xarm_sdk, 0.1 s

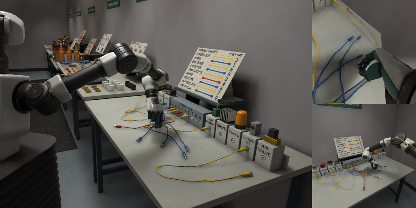R 422 -534 75, -1 0 -100, -87 -50 1, 9, tips 15 33 125, 25 57 126, 7 57 125, -10 43 56, -22 41 51. Base. Camera -663 -780 522, 93 22 -29, 24 -97 3
arm.set_servo_cartesian([422.0, -533.8, 75.1, 179.6, 0.1, -60.0])
arm.set_gripper_position(80)
arm.move_thumb(15.1, 33.0, 124.6)
arm.move_index(24.6, 56.9, 125.8)
arm.move_middle(7.0, 57.2, 125.4)
arm.move_ring(-10.2, 42.5, 56.2)
arm.move_little(-21.6, 41.4, 51.1)
base.move(0.0, 0.0, 0.0)

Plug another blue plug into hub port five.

arm.set_servo_cartesian([420.4, -532.6, 76.5, 179.6, 0.2, -60.0])
arm.set_gripper_position(0)
arm.move_thumb(15.0, 55.1, 116.6)
arm.move_index(21.8, 45.1, 121.6)
arm.move_middle(5.9, 48.6, 121.1)
arm.move_ring(-10.6, 42.1, 55.9)
arm.move_little(-21.1, 41.4, 50.9)
base.move(3.9, -3.9, 0.4)
